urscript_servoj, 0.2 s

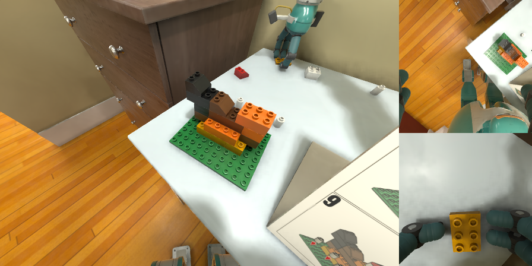R joints 83 42 -83 42 -85 71 -148, 617 -305 0, 0 -1 -100, 96 -27 0, 42, tips 0 -30 130, 12 29 131, -12 29 131. L joints 108 60 -49 114 -62 111 -4, 349 132 388, 0 0 -100, 0 -100 0, 126, tips 0 75 145, 12 -74 147, -12 -74 147. Torso joints 466. Base. Head -4 54. Camera 180 -5 224, 59 -4 -81, -7 -100 0
servoj([1.4473, 0.7418, -1.4497, 0.7393, -1.4753, 1.2451, -2.5852]) # right
rq_move(170) # right
set_thumb([0.000, -0.030, 0.130]) # right
set_index([0.012, 0.029, 0.131]) # right
set_middle([-0.012, 0.029, 0.131]) # right
servoj([1.8925, 1.0521, -0.8580, 1.9827, -1.0751, 1.9442, -0.0676]) # left
rq_move(0) # left
set_thumb([0.000, 0.075, 0.145]) # left
set_index([0.012, -0.074, 0.147]) # left
set_middle([-0.012, -0.074, 0.147]) # left
set_torso([0.466])
set_base([0.000, 0.000, 0.0000])
set_head([-0.0655, 0.9441])

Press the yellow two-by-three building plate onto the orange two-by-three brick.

servoj([1.4472, 0.7378, -1.4495, 0.7323, -1.4747, 1.2455, -2.5883]) # right
rq_move(220) # right
set_thumb([0.000, -0.016, 0.130]) # right
set_index([0.012, 0.017, 0.131]) # right
set_middle([-0.012, 0.017, 0.131]) # right
set_head([-0.0672, 0.9431])
